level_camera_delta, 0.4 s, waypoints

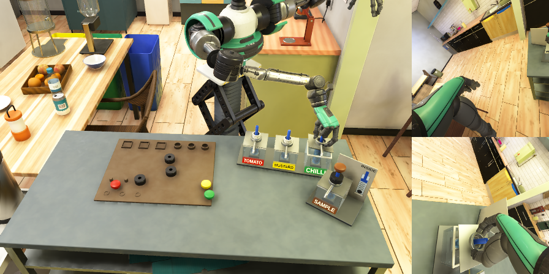R 439 843 1000, -17 98 -11, 65 3 -76, 37, tips 15 20 124, 23 72 125, 6 73 125, -10 42 56, -22 42 51. L 677 521 1492, 0 100 0, -65 0 76, 96, tips 15 12 123, 21 -106 124, 4 -106 125, -13 -107 122, -28 -104 102. Base. Camera 985, -1 64 77, 100 1 0

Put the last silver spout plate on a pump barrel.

R502508502504500494485t504533489i498484496m500483494r500500500l501500501 L499500500 B500500500
